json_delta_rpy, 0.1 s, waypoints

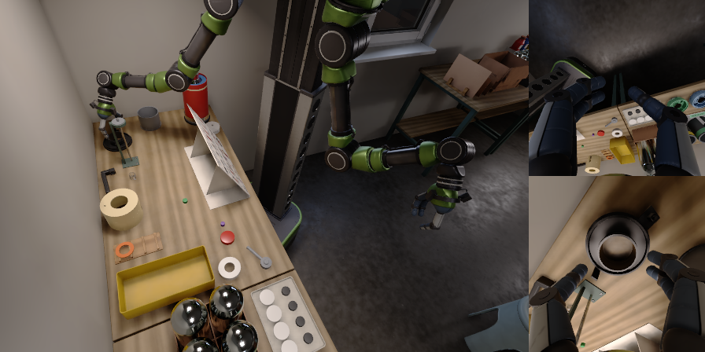R 396 -657 94, 1 0 -100, -94 -35 -1, 84, tips 0 -51 146, 12 50 147, -12 50 147. L 164 665 354, 0 0 -100, 82 57 0, 32, tips 0 25 145, 12 -24 146, -12 -24 146. Base. Camera 888 500 1041, -58 -33 -74, -59 80 11

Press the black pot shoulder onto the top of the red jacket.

{"right": {"position": {"x": 0.2, "y": -0.4, "z": -5.2}, "thumb": {"thumb_x": 0.0, "thumb_y": -0.3, "thumb_z": 0.0}, "index": {"index_x": 0.0, "index_y": 0.2, "index_z": -0.1}, "middle": {"middle_x": 0.0, "middle_y": 0.6, "middle_z": 0.2}}, "left": {"position": {"x": -0.3, "y": 0.6, "z": -0.4}, "thumb": {"thumb_x": 0.0, "thumb_y": 0.3, "thumb_z": -0.3}, "index": {"index_x": 0.0, "index_y": 0.0, "index_z": -0.2}, "middle": {"middle_x": 0.0, "middle_y": 0.6, "middle_z": -0.1}}, "base": {"forward": -0.1, "left": 0.3, "turn_left": 0.0}}
